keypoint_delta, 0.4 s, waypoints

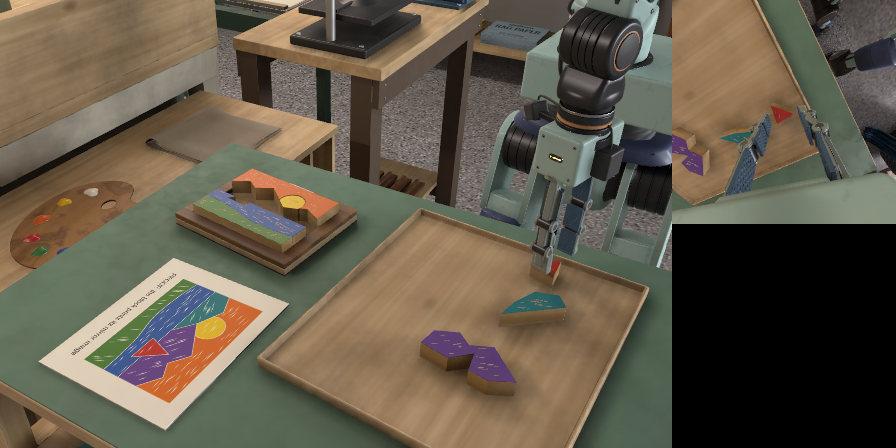R 294 544 750, 0 100 0, 75 0 66, 49. Base. Camera 601, 0 56 83, 100 0 0

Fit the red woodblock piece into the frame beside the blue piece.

R500514501500499500500499499
